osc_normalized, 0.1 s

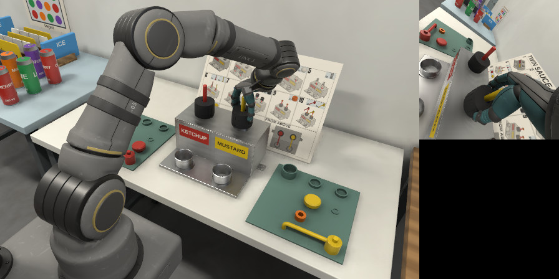R 549 -51 163, 0 0 -100, 55 83 0, 52, tips 12 6 105, 20 70 106, 5 70 105. Base. Camera -136 -322 616, 70 38 -60, 49 -87 2

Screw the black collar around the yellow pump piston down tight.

[0.000, 0.000, 0.000, 0.000, 0.001, -0.293, 0.09, 0.000, 0.000, 0.000, 0.000, 0.000, 0.000, 0.000, 0.000, 0.000, 0.000, 0.000, 0.000]
